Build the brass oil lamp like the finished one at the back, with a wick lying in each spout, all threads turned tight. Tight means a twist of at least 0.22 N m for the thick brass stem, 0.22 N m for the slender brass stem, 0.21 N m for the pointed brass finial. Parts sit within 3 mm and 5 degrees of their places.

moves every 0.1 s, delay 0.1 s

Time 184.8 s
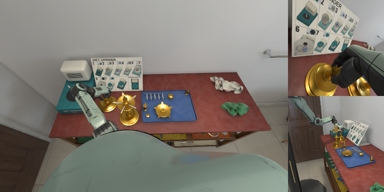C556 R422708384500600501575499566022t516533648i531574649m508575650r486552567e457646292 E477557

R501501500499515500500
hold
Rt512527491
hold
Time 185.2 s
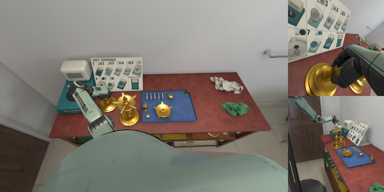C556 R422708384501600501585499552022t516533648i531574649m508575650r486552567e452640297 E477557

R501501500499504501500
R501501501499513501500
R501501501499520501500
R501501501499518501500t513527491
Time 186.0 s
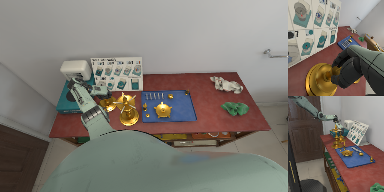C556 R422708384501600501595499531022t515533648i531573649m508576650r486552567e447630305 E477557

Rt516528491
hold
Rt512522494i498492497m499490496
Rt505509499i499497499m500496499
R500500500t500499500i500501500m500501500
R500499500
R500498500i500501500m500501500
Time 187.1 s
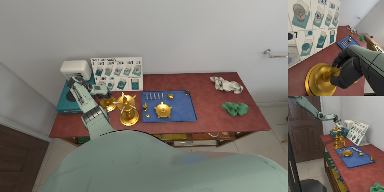C556 R422704384500600500596500530030t516529649i531577650m508579650r486552567e448632304 E477557

R500472500t503491500i500514500m500512500r500499507
R501466500t502491500i500513500m500511500r500499507
R505464502502499501500t501491500i500511500m500509500r500499506
R511465503505498502500t500494500i500507500r500498505
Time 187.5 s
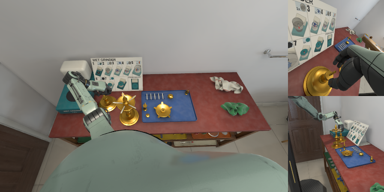C556 R423693384500600500596500530052t519520649i531591650m508592650r486550574e448633303 E477557

R517467504507497502500t500497500
R524471506508496503500
R530474508510496503500m500501500r500500501
R537475509513496503500
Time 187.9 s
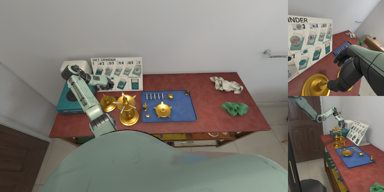C556 R429678387495599510594501534064t519514649i531598650m508597650r486548579e455640299 E477557

R543476510514496503500
R548478510515496502500
R549481510515497500500
R549484509514498498500
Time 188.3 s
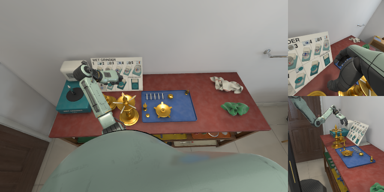C556 R447667392489595529592498540065t519514649i531598650m508598650r486548580e467650292 E477557

R550487508513499497500
R551492507511500496500
R552495505509500495500
R552500504508501494500
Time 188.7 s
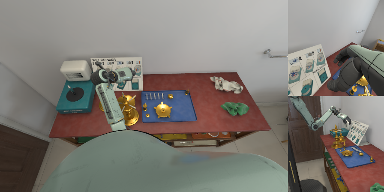C556 R470660396492588546590487541065t519514649i531598650m508598650r486548580e479657284 E477557

R551504503506501493500
R550509502503501492500
R550514501501500492500
R549519501499499494500
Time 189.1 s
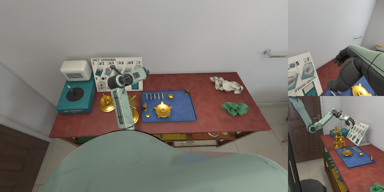C556 R493662398500584554589475539065t519514649i531598650m508598650r486548580e487660277 E477557

R547523500497499495500
R545526500496498496500
R543530501494497497500
R542532502493497499500
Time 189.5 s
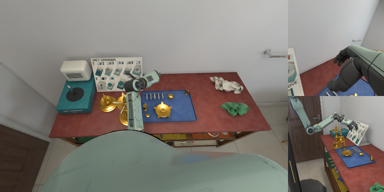C556 R514671398505586550585470543065t519514649i531598650m508598650r486548580e493662272 E477557

R541534502493496501500
R540536503492496503500
R538538503492496505500
R537539503492496506500
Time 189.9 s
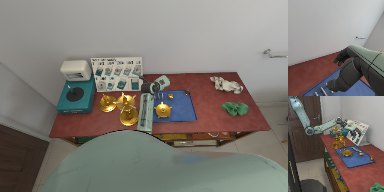C556 R533687398501592540583477551065t519514649i531598650m508598650r486548580e499662273 E477557

R536539503492495506500
R534538503493496507500
R531537502494497507500
R526533502496497505500
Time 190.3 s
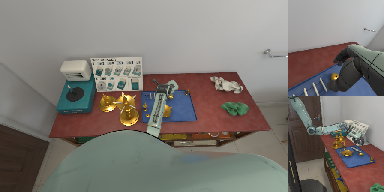C556 R548704399490595529581491558065t519514649i531598650m508598650r486548580e506659280 E477557

R521528502497498504500
R516522501498499503500
R511516501499499501500
R505509501
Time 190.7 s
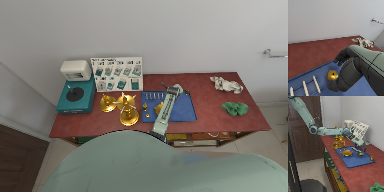C556 R558717400482596523579500561065t519514649i531598650m508598650r486548580e513656285 E477557

R501502501
R500500500
hold
hold
R499503500
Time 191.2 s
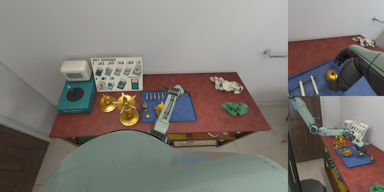C556 R559719400482596523579500562065t519514649i531598650m508598650r486548580e514655287 E477557

R499508501
R499512501
R499514501
R499515500
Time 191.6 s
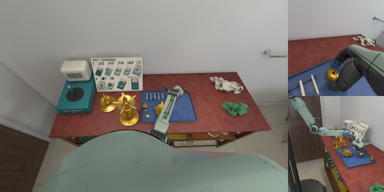C556 R559722400482596523579500562065t519514649i531598650m508598650r486548580e514655287 E477557

R500513499
R500510499
R500507500
R500504501
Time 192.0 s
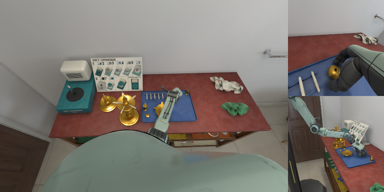C556 R559728400482596523579500562065t519514649i531598650m508598650r486548580e514654288 E477557

hold
hold
Rt500503500i500497500m500498500
Rt500505500i500495500m500495500
hold
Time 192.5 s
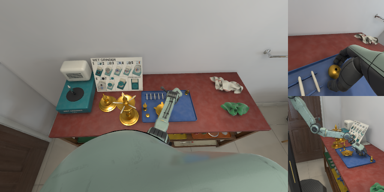C556 R559729400482596523579500562063t519515649i531597650m508597650r486548580e514654289 E477557

Rt500505500i500495500m500495500
Rt500504500i500495500m500495500
Rt500504500m500495500
Rt500504500i500495500m500495500
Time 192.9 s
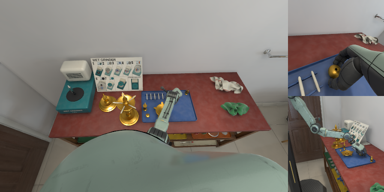C556 R559729400482596523579500562051t519521649i531590650m508591650r486548580e514654289 E477557

Rt500504500i500496500m500495500
Rt500504500i500496500m500495500
Rt500501500i499500500m500499500
Rt501508499i499497500m500497499r500500498
Rt501515497i499494499m499495498r500500496
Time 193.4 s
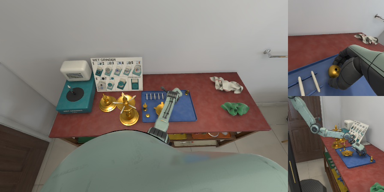C556 R559729400482596523579500562046t519523649i530588650m509588650r486548579e514654289 E477557

R500500500t501518496i500492498m499492497
R500497500i500492498m499493498r500500496
R500493500t501518496i499490498m500491498r500500497
R500487501r500500497
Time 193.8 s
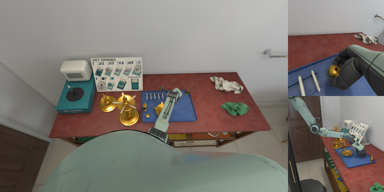C556 R559729400482596523579500562043t519525648i531587650m508587649r486548575e514654288 E477557

R500483500r500501497
R498477499r500501497
R494474500500499500500
R486471501t502518497r500501497
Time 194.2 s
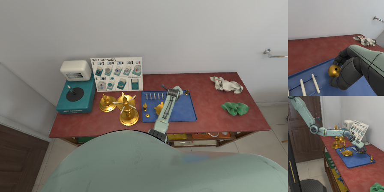C556 R557719400482596523578500562043t519525648i530587650m508587650r486549571e513655286 E477557

R478469501500499501500
R469467501500499501500
R462467501500498500500r500501498
R458468502
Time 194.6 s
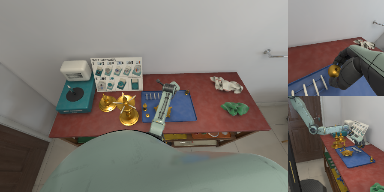C556 R547707400481596523578500563043t519525649i530587650m508587650r486550569e509657284 E477557

R456470502
R455472502500499501500
R455473502500498501500
R455474502
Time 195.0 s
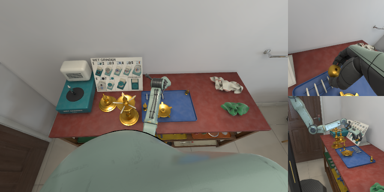C556 R528695401481596523577500564043t519524649i530587650m508587650r486551567e503658282 E477557

R454475502500498500500
R453476502
R453477501500498501500
R453478501
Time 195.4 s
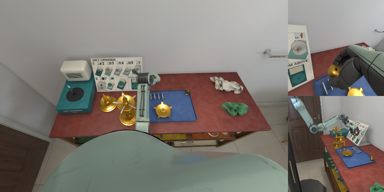C556 R507684402481596523575499566043t519524649i530587650m508587650r486551567e497658284 E477557

R453479501499499500500
R452481500499498500500
R451483498
R450486496500498501500
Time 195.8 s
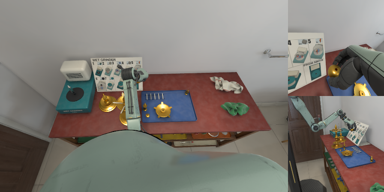C556 R486676402481596522574500567043t519524649i530587650m508587650r486551567e490656287 E477557

R450489493
R450492491
R451495489500498500500
R451500486
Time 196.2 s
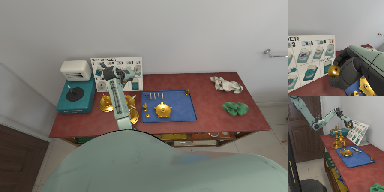C556 R463672399480596522573500569043t519524649i530587650m508587650r486551567e482655288 E477557

R452504483
R453508481500498501500
R455511481
R459513482
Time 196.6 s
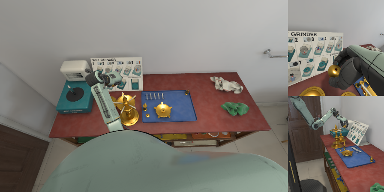C556 R442675391479596521571500570043t519524649i530587650m508587650r486551567e474655286 E477557

R464514484500499500500
R470514486499498500500
R477513490
R483510494500499501500
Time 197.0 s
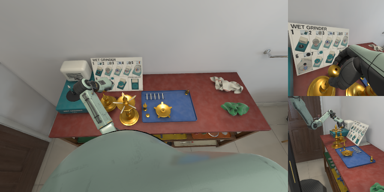C556 R427682385479596520570500572043t519524649i530587650m508587650r486551567e469655282 E477557

R489507496
R496503498
R499500499
hold
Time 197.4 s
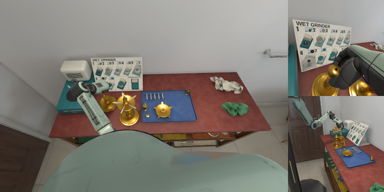C556 R423685383479595520569500572043t519524649i530587650m508587650r486551567e467655281 E477557

hold
R500503500
R500508499
R500509499
R500507500
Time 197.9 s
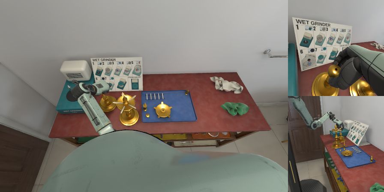C556 R422688383479596520569500572043t519524649i530587650m508587650r486551567e468655280 E477557

R500507500
R501507499
hold
R500499500
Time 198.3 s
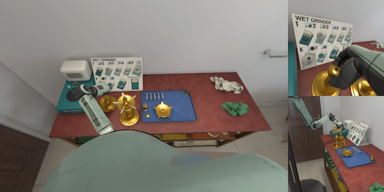C556 R423691383479596520569500572043t519524649i530587650m508587650r486551567e468656280 E477557

hold
hold
R500505500
R501511499
R501513499
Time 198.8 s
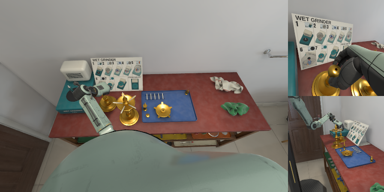C556 R422692383478595520569500572043t519524649i530587650m508587650r486551567e468656280 E477557

R500512500
R500512500
R501512499
R501508499
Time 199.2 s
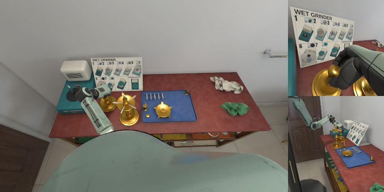C556 R422698383479596520569500572043t519524649i530587650m508587650r486551567e469656279 E477557

R500504499
hold
hold
hold
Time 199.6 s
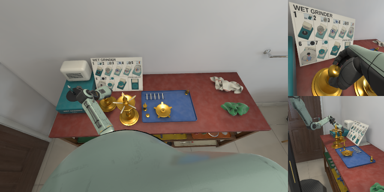C556 R422701383478596520569500572043t519525649i530587650m508587650r486551567e469656279 E477557

hold
hold
R501498500
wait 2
R500498499
hold
R500499500t501514497i500493499m500493498r500501500
Rt500505500i500498500m500498500r500501500
R500498500t500499500i500501500m500501500r500499500
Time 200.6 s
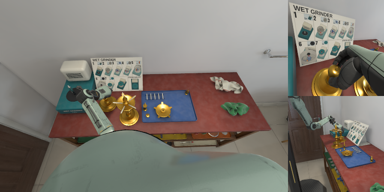C556 R422701383478596520569500572043t519524649i530587650m508587650r486551567e469656279 E477557

R500497499r500499500
R500496499i500501500m500501500
R501493499t500499500i500501500m500501500
R501489500t500497500i500503500m500503500
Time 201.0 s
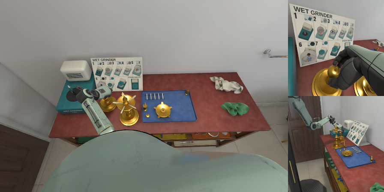C556 R422700383478595521569500572046t519523649i531588650m508588650r486551567e469656279 E477557

R500486500t500493500i500507500m500506500r500499504
R500483500t501494500m500506500r500499506
R500483500r500497508
R500485500r500499507
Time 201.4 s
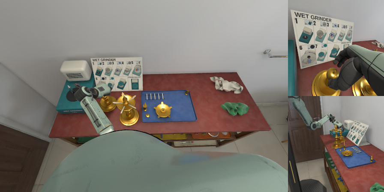C556 R423693383478595521569500572058t519517649i531594650m508594650r486550572e468656280 E477557

R500491500r500499506
hold
R500500500r500500502
Rr500500501
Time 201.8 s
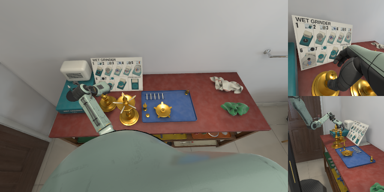C556 R423690383478595520569500572060t520516649i531595650m508595650r486548579e468656280 E477557

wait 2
R504492499500497499500t500504500i500497500m500496500
R509483499500494499500t500505500i500495500m500495500
R513475500501492499500t500505500m500495500
R518470500502491498500t500502500i500499500m500499500
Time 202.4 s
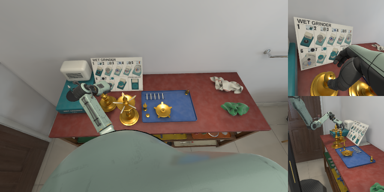C556 R425685383478596519565499576053t520519649i531592650m508591650r486548579e471657279 E477557

R523465502505489497500t500509499i500496500m500495499r500500498
R527462505507488496500t500502500i500499500m500499500r500500501
R532463507508488495500t500505499i500497499m500497499r500501500
R536465509510488494500t500497500i500501500m500502500r500500501
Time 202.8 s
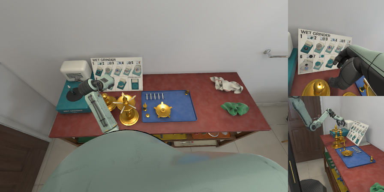C556 R436669385479595524551490586044t520525649i531589650m508588650r486548579e476659277 E477557

R539470510511488493500
R542474510511488492500
R545480507510488491500
R547485503509488490500
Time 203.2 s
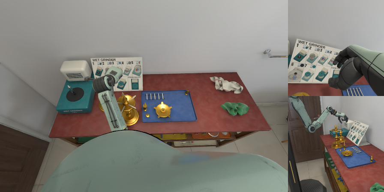C556 R451657389484593534534473590047t520523648i531589650m508590649r486548579e483661275 E477557

R549491497506488489500
R550496491504487489500
R548502484501486490500
R544508478498486490500
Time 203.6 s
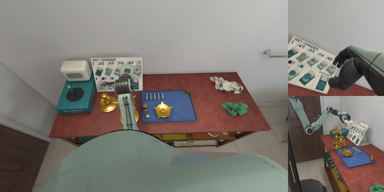C556 R473652388491591540510461591048t520523648i531590650m508590650r486548579e491663268 E477557

R538517475495486491500
R533527475492487492500
R526536480490487494500
R520542485488487495500
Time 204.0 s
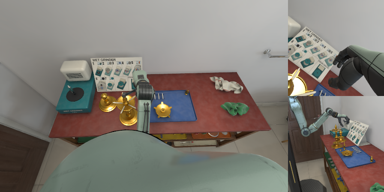C556 R491660377496594533485467593048t520523648i531590650m508590650r486548579e497665261 E477557

R515546490487488495500
R511547493487488496500
R508546496488489497500
R507544497489490498500
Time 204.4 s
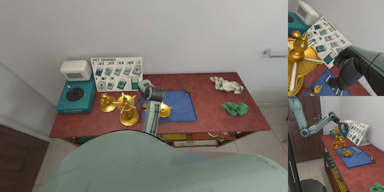C556 R498680371497599514465486593048t520523648i531590650m508590650r486548579e499664261 E477557

R505538498492491498500
R503531499495492498500
R502523500497494499500
R501516500499496499500
